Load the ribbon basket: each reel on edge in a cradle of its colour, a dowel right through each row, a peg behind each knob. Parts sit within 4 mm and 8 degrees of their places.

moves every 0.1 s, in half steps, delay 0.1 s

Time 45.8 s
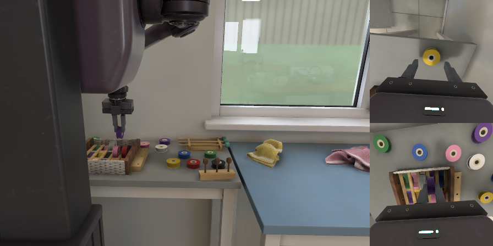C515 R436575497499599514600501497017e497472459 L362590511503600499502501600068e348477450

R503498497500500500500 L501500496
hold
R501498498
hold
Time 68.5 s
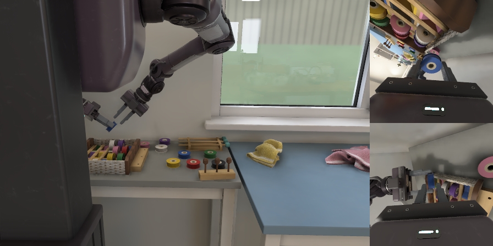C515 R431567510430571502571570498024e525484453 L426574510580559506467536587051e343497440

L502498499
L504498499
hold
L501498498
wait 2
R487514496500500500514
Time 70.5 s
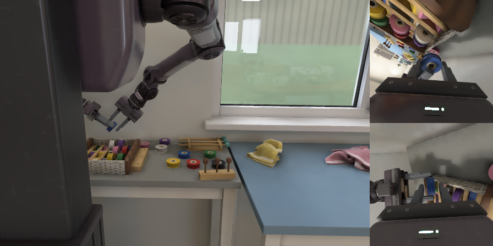C515 R425573510430571502571570498032e518488454 L426574510580559506467536587051e344497440

hold
hold
hold
L502498499500500500518
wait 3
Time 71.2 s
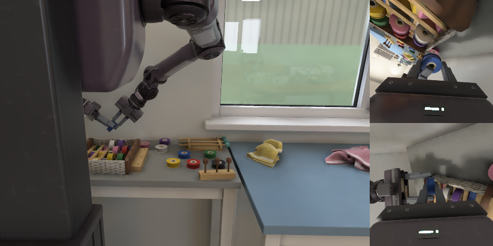C515 R425573510430571502571570498017e518488454 L426574510580559506467536587051e344497441

L501498496
hold
L492490498501502502500
L476476497503506503500
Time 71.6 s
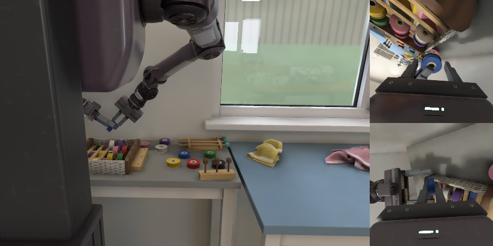C515 R425573510430571502571570498017e518488454 L426574510580559506467536587069e344497441

R502498494501500498500 L469470493504514507500
R502498484500500494500 L472478488509522513500
R503498476501500490500 L477486485512528516500
R504500472501500488500 L478492481512532518500
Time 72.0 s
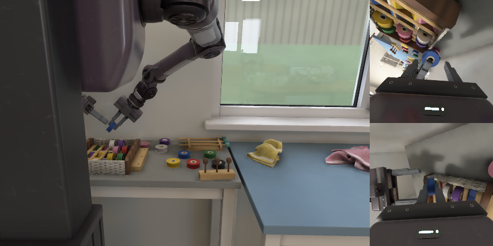C515 R425573508432573502573568498017e518488454 L419569509576565500476529593069e342491442

R504500470499500487500 L478492481512532518500
R502498469499500487500 L477494479510530517500
R503498468499500487500 L475496478512530516500
R503498468500500485500 L477496479514532516500
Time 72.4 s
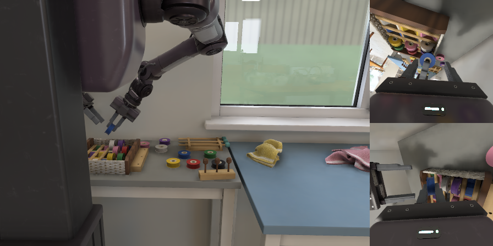C515 R425573502440580502580560498017e519485455 L414568505566574489496518598069e344483446

R502498469500500485500 L477496477515532514500
R502498469499500487500 L479496478516530511500
R502498469499500487500 L477498479518530509500e499470504
R503498468500498485500e486482506 L477496479518532509500
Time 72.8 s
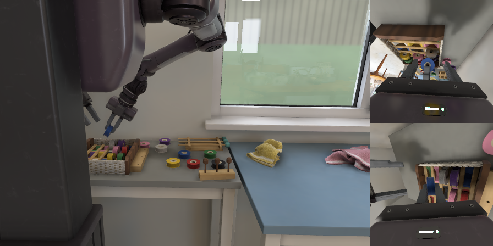C515 R426573495448586501586552497017e519482455 L408567501555582484518507598069e344477447

R503498468500498485500e484480506 L479496480518532511500
R502496469499500487500e484486506 L479496480518530511500
R505500468499500487500 L479498480518530509500
R504498470500500485500 L479498480519530505500
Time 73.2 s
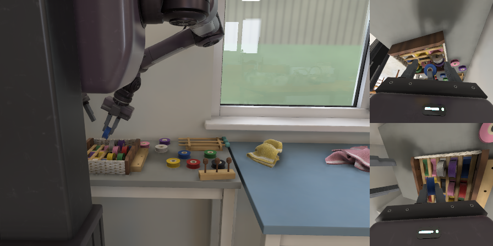C515 R426573489457590501590543497017e517479456 L403567497545588484541495591069e343470446

R502498469500500485500 L479496480520530503500
R503498468499500487500 L480496482520530502500
R505498468499500487500 L482498483520530502500
R504498470500500485500 L483496481520530502500
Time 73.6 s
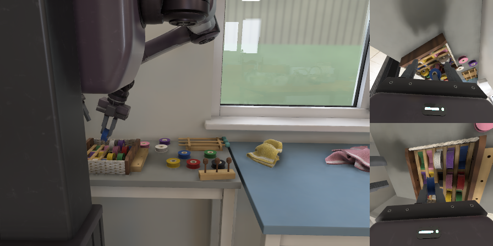C515 R426573482467594501594533497017e513477457 L398567493540591488562483577069e338467443

R504498470500500485500 L481496480521530500500
R503498468499498487500 L480496482521532500500
R503498468499500487500 L483496481519532499500
R504498470500500485500 L485494481518530497500
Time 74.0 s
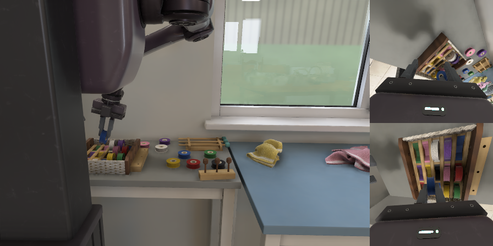C515 R427573476478597500597522498017e509475458 L393566490538592493578472556069e333464438

R504498470502500486500 L483496481519530493500e475508472
R502498469501500488500 L483496481519530491500e472514467
R502500469499500487500 L483496479519530491500
R504500470500500485500 L485494481517530490500
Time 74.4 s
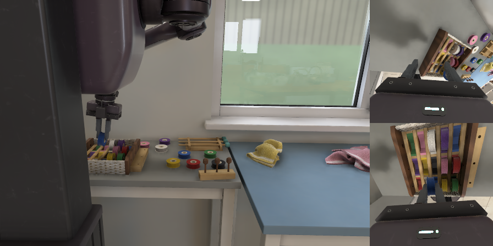C515 R427573469488599501599512498017e503474459 L389566486542591497586461532069e327465431

R505502468500500485500 L485494481517530490500e479514471
R504506470499500487500 L485494481517530490500
R505508476499500489500 L486496482515526492500
R504510487500500494500 L491496487512520495500
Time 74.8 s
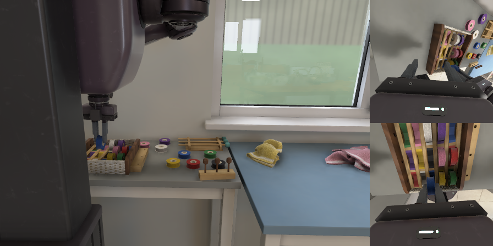C515 R427574463498600500600502498017e496474459 L385565482548588499587452506069e322467424

R504508495 L496496493507512498500
L501496496502504499500
R502500499
hold
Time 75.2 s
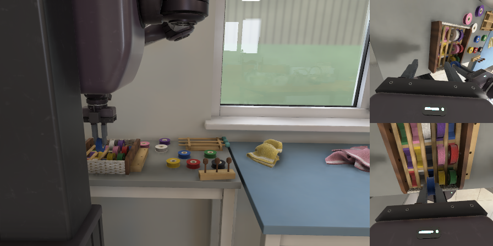C515 R427576462500600500600500497017e494475459 L384565481550587499587450498069e320467421

hold
R501522496
R503546497
R502554499
R501550498
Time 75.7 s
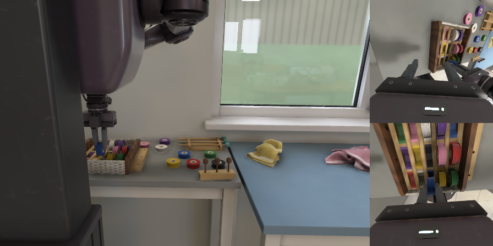C515 R427581462500600500600500497017e493478459 L384564481550587499587450498069e320467421

R501536498
R502520499
Re492498500
hold
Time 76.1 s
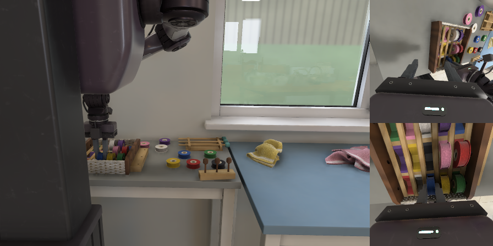C515 R427589462500600500600500498017e491483458 L384565481550587499587450498069e320467421

hold
hold
R502498499500500500510
R502498499500500500507
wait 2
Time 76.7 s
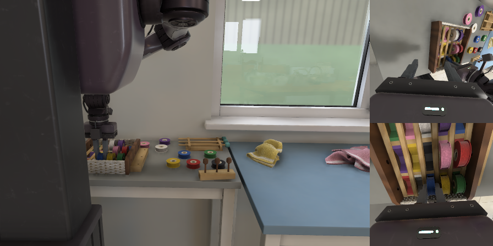C515 R427589462500600500600500497017e491482458 L384564481550587499587450498069e320467421

hold
hold
R503486497
R501464496
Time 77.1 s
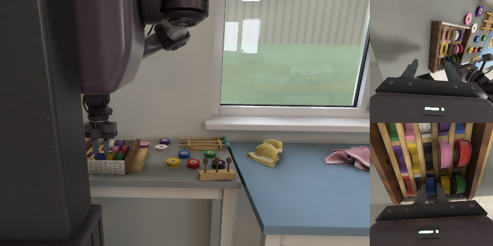C515 R427589462500600500600500498024e491482458 L384565481550587499587450498069e320467421

R509452498500506500500
R523452500500514500500
R535462501500522500500
R543472502500526500500
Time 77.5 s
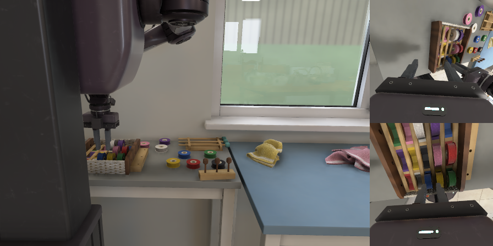C515 R430579462500600500600500490024e495477459 L384565481550587499587450498069e320467421

R541480501500522500500
R534488499500516500500
R519494499500510500500
R507496498
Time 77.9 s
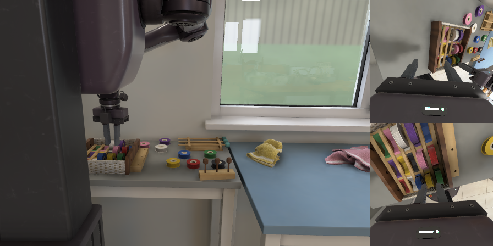C515 R438576463500600500597500475024e504475459 L384564481550587499587450498069e320467421

hold
hold
R502500499
hold
hold
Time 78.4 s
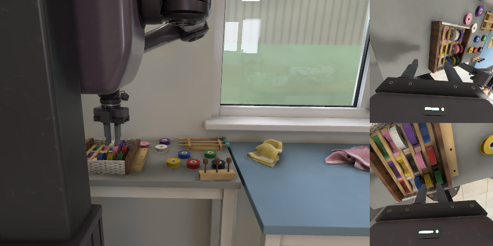C515 R438576463500600500597500474024e505475459 L384565481550587499587450498069e320467421

R502500499
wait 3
R516502500500510500540
R532506503500522500540
R545508504500528500540
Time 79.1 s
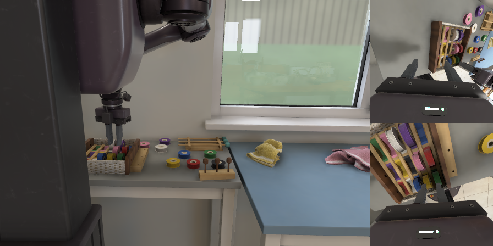C515 R441576464500600500595500469024e506476459 L384565481550587499587450498069e320467421

R550506506500532500540
R550506508500534500540
R548508507500534500534
R550508506500534500500
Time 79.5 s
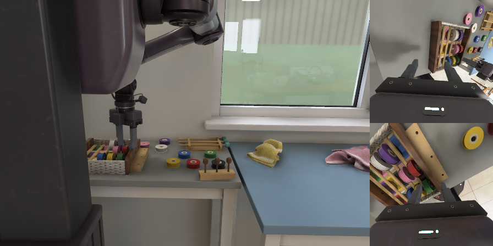C515 R451578465500600500585500447055e516477457 L384564481550587499587450498069e320467421

R550508506500534500500e539502488
R550508506500534500500e537500487
R552508506500534500500
R552510506500534500500
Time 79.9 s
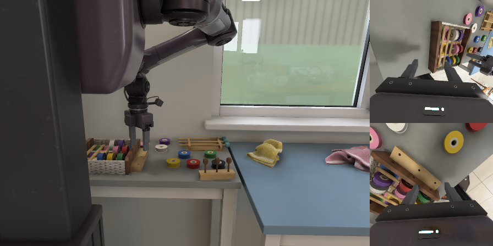C515 R462580467500600500568500426068e526478454 L384565481550587499587450498069e320467421

R550508508500534500500 L502498499
R548508505501534498500
R550508506501534498500
R550508506500534500500
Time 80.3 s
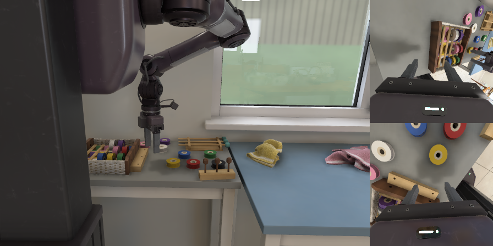C515 R473582468500600500546500411068e535480449 L384565481550587499587450498069e320467421

R550510508502534501500
R548512507502534501500
R548516505500534500500
R545522504500534500500
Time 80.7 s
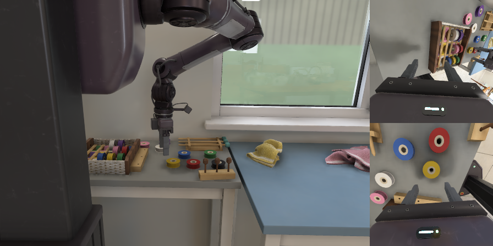C515 R484585470500600500521500402068e543481444 L384565481550587499587450498069e320467421

R538524504500532500500e514508487
R526522503500524500500e504508495
R512518501500516500500e498508499
R506510500
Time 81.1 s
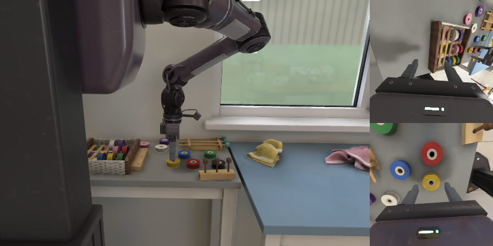C515 R491590471500600500500500400068e547483441 L384565481550587499587450498069e320467421

R502502499
hold
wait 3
R499498498
hold
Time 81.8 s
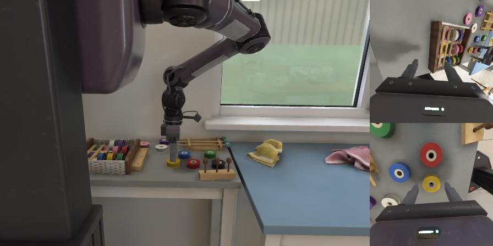C515 R491591471500600500498500400068e546483441 L384565481550587499587450498069e320467421

hold
hold
R501518498
R501534498
R501534498
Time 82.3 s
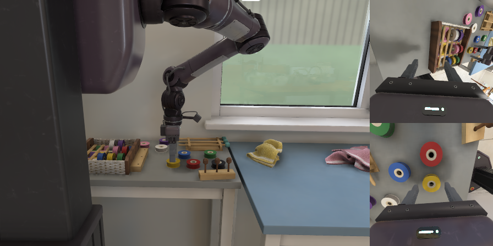C515 R491593471500600500498500400068e546484441 L384565481550587499587450498069e320467421

R501524498
R502514499
hold
R501498498
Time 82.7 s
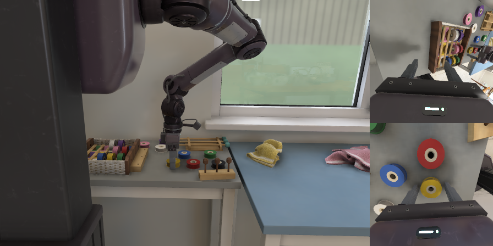C515 R491599471500600500498500400068e544487441 L384565481550587499587450498069e320467421

hold
R501498498500502500460
R501498498500502500460
R501500498500500500460
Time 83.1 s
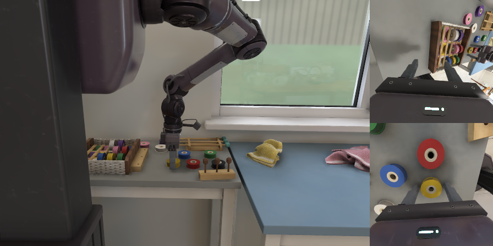C515 R491599471500600500497500400068e544487441 L384565481550587499587450498069e320467421

R501500498500500500460
R502498499500500500460
R502498499502500501490
R501496498501500502490 L507498498
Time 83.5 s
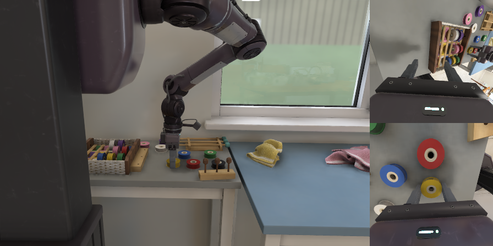C515 R491599471500600500497500400050e544487441 L384565481550587499587450498069e320467421

R494478498500498506490 L532500497499500496500
R485458502499498512500 L563500497500500494500
R472456505500500521500 L586500497500500492500
R461462506500500531500 L597500496501500490500
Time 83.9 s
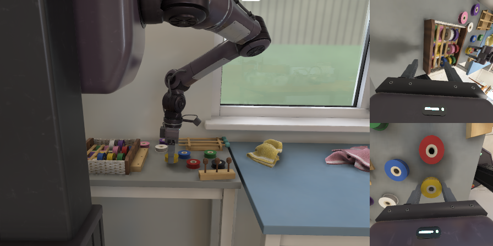C515 R488593472493600500498500400050e547485440 L393565481553585498585447498069e322468424

R454466508500500535500 L601502495501500488500e525512544
R452466509500502535500 L603502496501500488500
R450468509500500535500e514498485 L601500497499500489500
R447470510500500535500 L601500497499500489500
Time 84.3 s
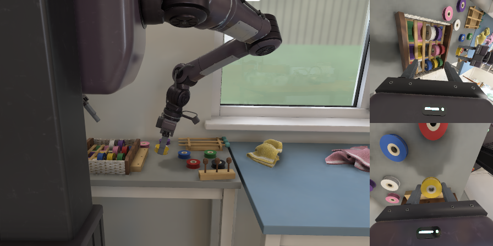C515 R478585474468595501497500400050e553485434 L416566480560580498580440498069e327471432

R447470510500500535500 L601502497501500488500
R447470510500500535500 L599502496501498488500
R448470508502500536500 L599500495501500488500
R452470509500502535500 L595500495501500490500
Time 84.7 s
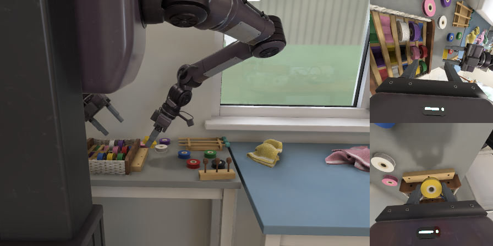C515 R466579477444583501498500400050e555486432 L439566480567574498574433498069e336476441

R465476507501502527500 L573500498500500492500e543518531
R476484504501500517500 L549498497500500494500
R487490501 L521500498
hold
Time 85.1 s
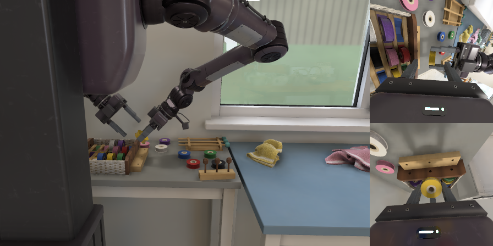C515 R459575479430571502497500400050e555489430 L453566479571571498571429498069e345481447

R497498497500500500500 L497498497
hold
hold
hold
L496498499
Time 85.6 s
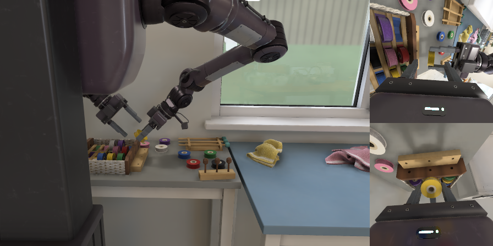C515 R459574479430571502497500400050e555489430 L453566479571571498571429498069e345481447

hold
hold
L499500498
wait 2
L515514498500500500469
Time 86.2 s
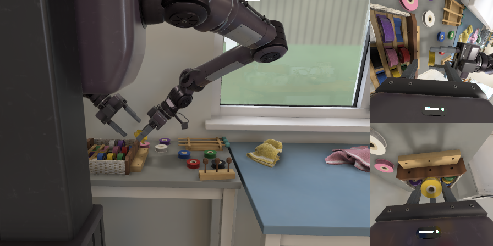C515 R459574479430571502497500400050e555489430 L453567479571571498571429498069e345481447

L530528496
L530528496
L521520498
L511510499502500499500
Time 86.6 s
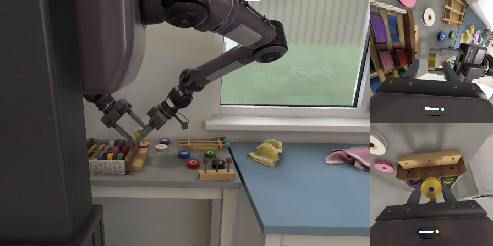C515 R459574479430571502497500400050e555489430 L458571479571571498571429498055e350485449

hold
hold
hold
hold
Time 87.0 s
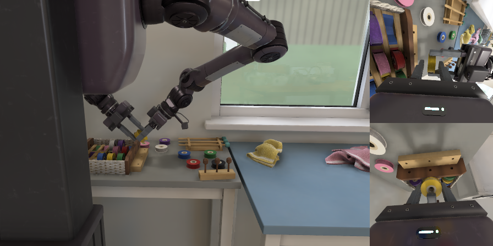C515 R459574479430571502497500400050e555489430 L459573479571570498570429498038e351486450

hold
L499498498500500500463
hold
hold
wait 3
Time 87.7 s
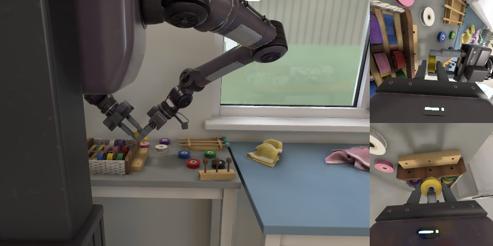C515 R459574479430571502497500400050e555489430 L459573479571570498570429498018e351486449

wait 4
R501498498500500500517
hold
hold
hold
R499500498
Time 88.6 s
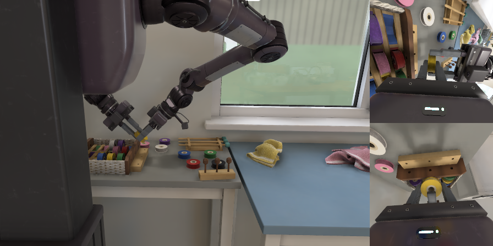C515 R459574479430571502497500400057e555489430 L459573479571570498570429498018e351486450

hold
R509488496501500498500 L490500499501500504500
R532470497499500496500 L475500499501500513500
R559470496499500487500e524464482 L463498498500500521500
